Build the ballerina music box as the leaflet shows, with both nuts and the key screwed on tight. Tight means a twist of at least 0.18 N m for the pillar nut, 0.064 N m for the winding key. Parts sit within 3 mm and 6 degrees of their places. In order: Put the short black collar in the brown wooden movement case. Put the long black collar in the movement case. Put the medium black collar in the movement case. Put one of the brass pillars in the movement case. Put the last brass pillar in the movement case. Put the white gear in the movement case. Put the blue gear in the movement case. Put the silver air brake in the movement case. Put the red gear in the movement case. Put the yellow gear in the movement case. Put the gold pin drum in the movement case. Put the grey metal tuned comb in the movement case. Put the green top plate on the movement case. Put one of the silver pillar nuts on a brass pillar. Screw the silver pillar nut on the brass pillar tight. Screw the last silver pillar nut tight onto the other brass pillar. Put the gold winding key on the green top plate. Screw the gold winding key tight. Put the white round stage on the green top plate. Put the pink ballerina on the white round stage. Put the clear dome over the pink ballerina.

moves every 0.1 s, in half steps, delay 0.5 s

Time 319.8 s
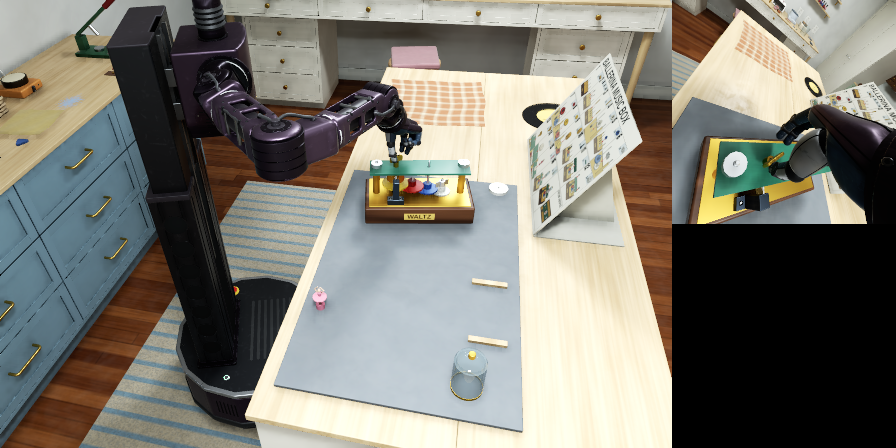C540 R527662515500600500561500579034t509516605i520562606m505561605r492534556l482533550e469614446

hold
hold
Rt499501500
hold
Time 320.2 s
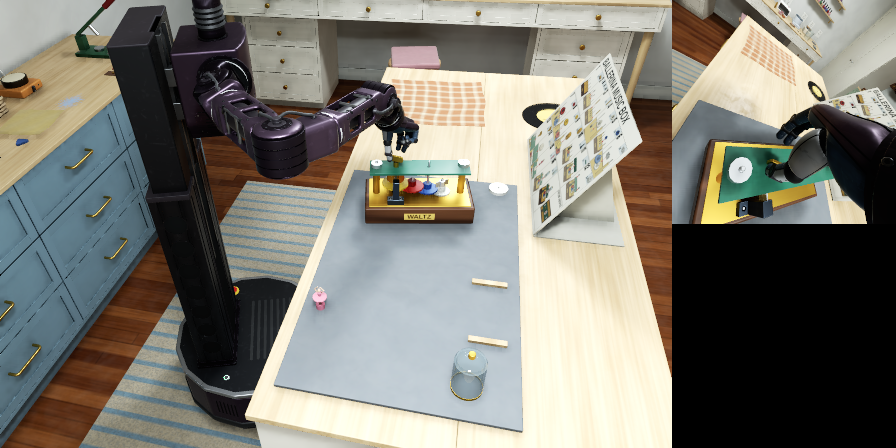C540 R526663513500600500560500580035t513515605i520562606m505561605r492534556l482533550e468615446

hold
hold
hold
hold
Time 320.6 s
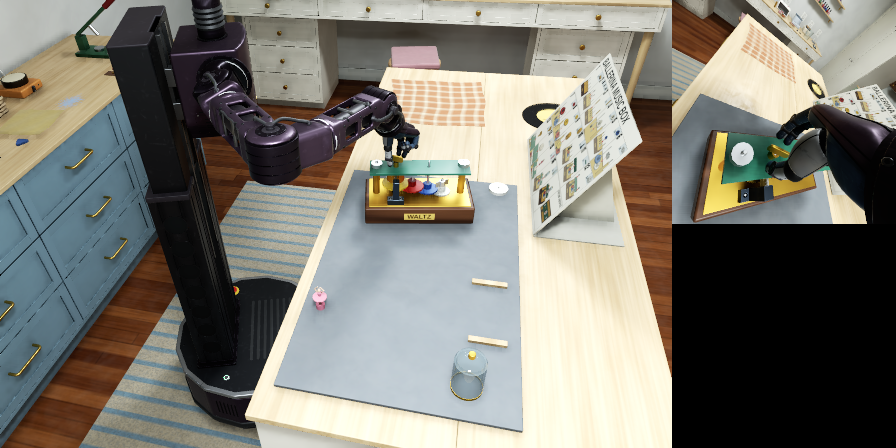C540 R526663511500600500560500580033t513517605i520562606m505561605r492534556l482533550e466616445

R498500502500492500500
R498500502500484500500
R496500502500478500500
R496500504498476500500
R496500504498478500500
R496502504500484500500
R496502502
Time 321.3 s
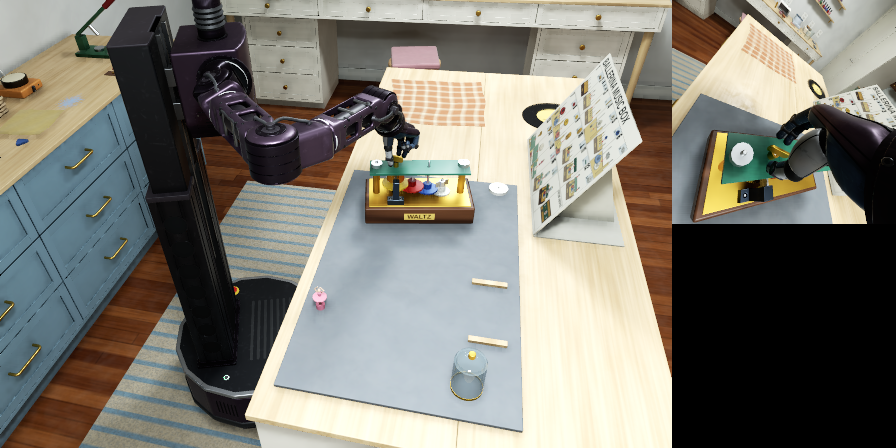C540 R526663511500600501557500582032t512517605i520562606m505561605r492534556l482533550e467616445

R496500502500498500500
hold
hold
R498502504
